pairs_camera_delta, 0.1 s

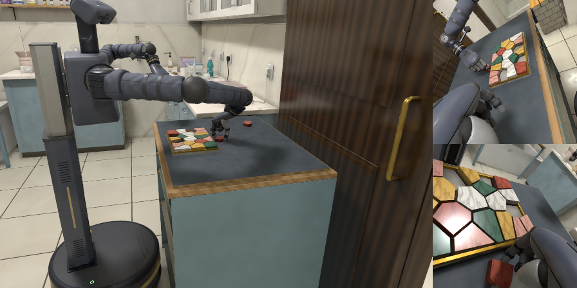R 14 -31 1371, -3 93 37, -84 -22 50, 21, tips 15 19 124, 16 68 125, 7 44 71, -10 40 63, -21 39 57. L -299 -274 1563, -1 93 36, -61 -29 73, 40, tips 15 -9 125, 15 -85 126, 7 -44 74, -10 -41 66, -21 -39 60. Base. Camera 1334, 1 -93 -36

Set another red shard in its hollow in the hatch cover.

R: position x=-2 y=-19 z=-7 rotation rx=+0.0 ry=-0.9 rz=-0.4 grip=-15 thumb thumb_x=+1 thumb_y=+12 thumb_z=-2 index index_x=+1 index_y=-10 index_z=-3 middle middle_x=+0 middle_y=+0 middle_z=-2 ring ring_x=+0 ring_y=+0 ring_z=-2 little little_x=+1 little_y=+0 little_z=-2 | L: position x=+0 y=+0 z=+0 grip=+1 thumb thumb_x=+0 thumb_y=+1 thumb_z=+0 index index_x=+0 index_y=+0 index_z=+0 middle middle_x=+0 middle_y=+0 middle_z=+0 ring ring_x=+0 ring_y=+0 ring_z=+0 little little_x=+0 little_y=+0 little_z=+0 | base forward=+0 left=+0 turn_left=+0.0
